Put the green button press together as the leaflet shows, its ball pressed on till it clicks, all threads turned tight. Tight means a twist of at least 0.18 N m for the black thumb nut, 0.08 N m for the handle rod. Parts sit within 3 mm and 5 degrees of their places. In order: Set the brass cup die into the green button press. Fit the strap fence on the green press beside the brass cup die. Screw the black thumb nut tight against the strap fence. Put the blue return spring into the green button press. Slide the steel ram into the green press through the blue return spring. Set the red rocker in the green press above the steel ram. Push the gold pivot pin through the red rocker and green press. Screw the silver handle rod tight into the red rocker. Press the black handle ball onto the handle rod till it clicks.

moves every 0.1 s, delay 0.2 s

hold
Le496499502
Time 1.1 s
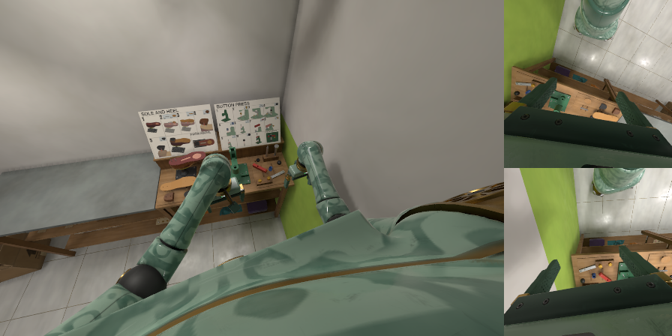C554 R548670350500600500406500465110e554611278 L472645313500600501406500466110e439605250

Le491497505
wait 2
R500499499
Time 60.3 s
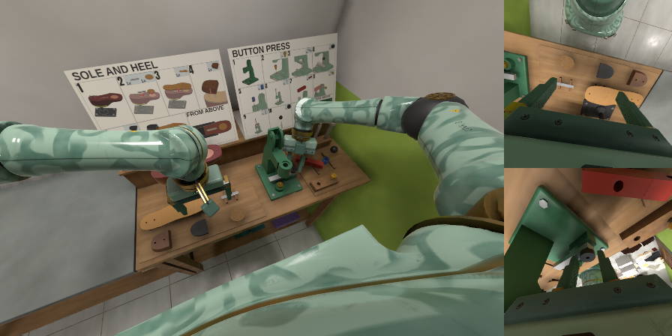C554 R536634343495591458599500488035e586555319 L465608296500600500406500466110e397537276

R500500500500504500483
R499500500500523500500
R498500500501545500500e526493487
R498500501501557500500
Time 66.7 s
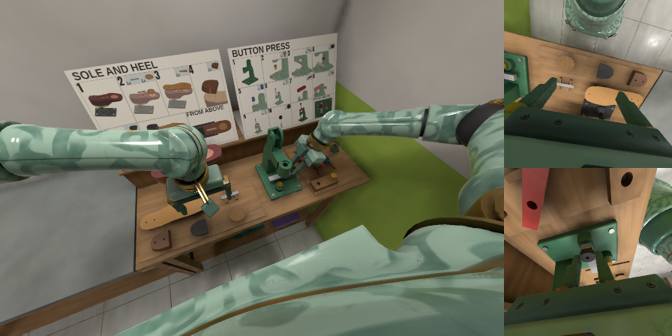C554 R535634344459591497510501400027e607550306 L465608297500600501406500466110e397537277

R501500502499545501500
R501500502499540501500
R501500502499529501500
R501500501499511501510
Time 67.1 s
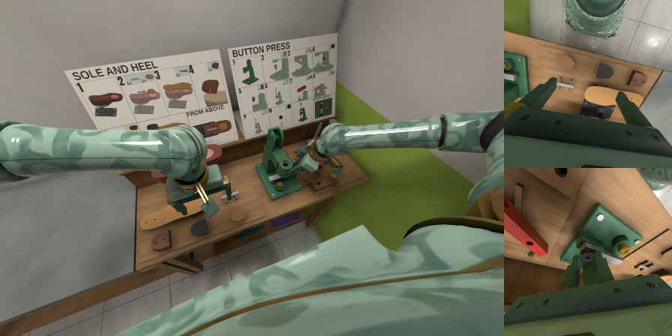C554 R535634345465591523448501415027e610549302 L465608297500600501406500466110e397537277

R500500500499485500508
R500500499499465500500e497492505
R499499498499456500500
R499499498500454500500
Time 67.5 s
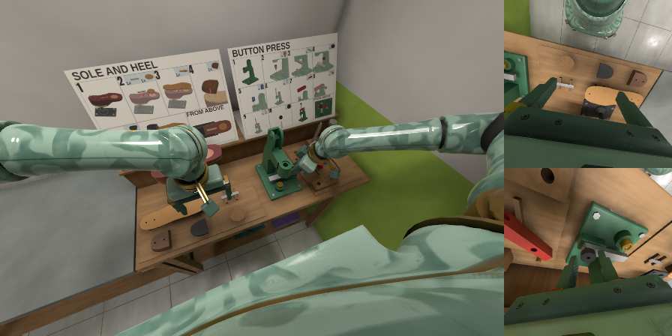C554 R535634344462591517459500409035e610548302 L465608296500600501406500466110e397537276

R499500497500451500500
R500500497499447501500
R499499497499443501500
R500499496500441500500
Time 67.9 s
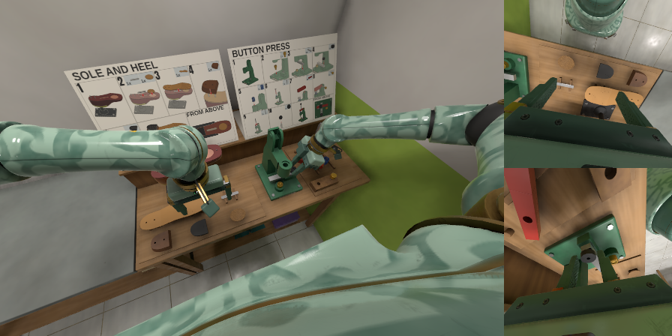C554 R535634344460591489527500404035e605550308 L465608297500600501406500466110e397537276

R501499497500441500500
R502499498500444500500e465505522
R502500499500450500500
R502500499500464499500
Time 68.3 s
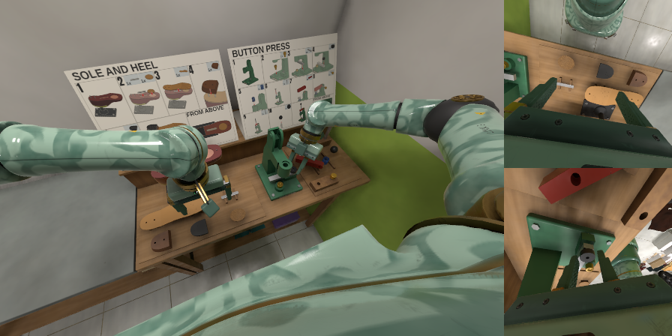C554 R536634343481591462589500455035e592553317 L465608297500600501406500466110e397537276

R501500499500485499483
R499500499501517499500
R498500500501544500500
R498500500500557500500e534493481
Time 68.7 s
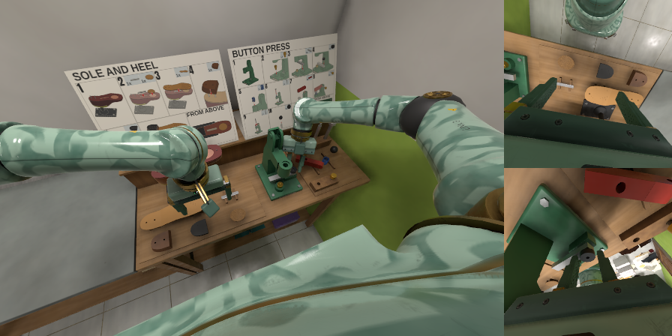C554 R536634343490591459597500475027e588554319 L465608297500600500406500466110e397537276

R498500501500560500500
R499500502500560500500
R499500502499560500500
R500499503499556500500
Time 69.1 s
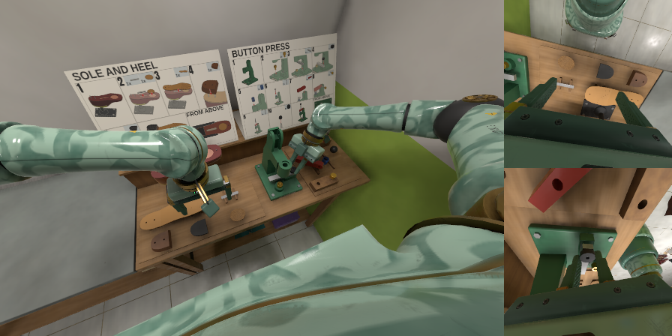C554 R535634344463591481547501412025e602551310 L465608297500600501406500466110e397537277

R500499503499552500500
R500499503499548500500e510493491
R501499503500545501500
R501499502500539501500
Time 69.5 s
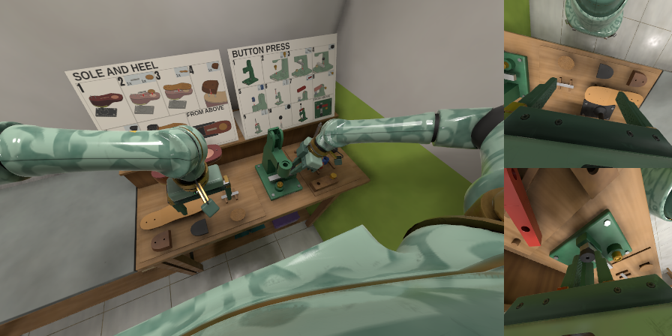C554 R535634345461591512473501404025e609548304 L465608297500600501406500466110e397537277

R501499502500528501500
R500499501500508501510
R500499500499482500500
R500500499499464500500
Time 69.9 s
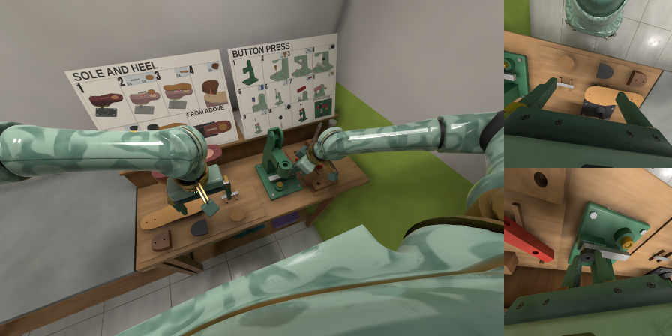C554 R535634345467591526439501421029e610549302 L465608297500600500406500466110e397537277

R499500498499456501500
R499499498500454501500
R499499497500451500500
R499500496500446500500
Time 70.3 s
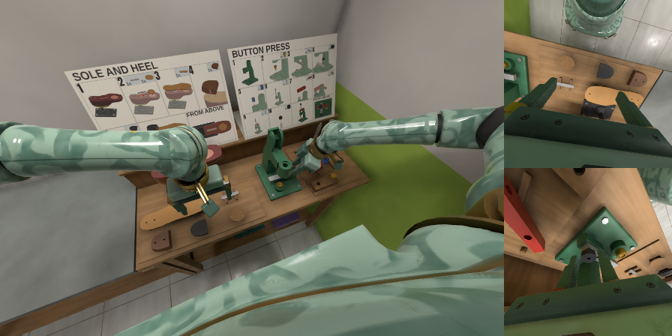C554 R535634345459591504492500400035e608548305 L465608297500600501406500466110e397537276

R499500497499442500500e473506523
R500499497499440500500
R501499498500441500500
R502499497500445500500
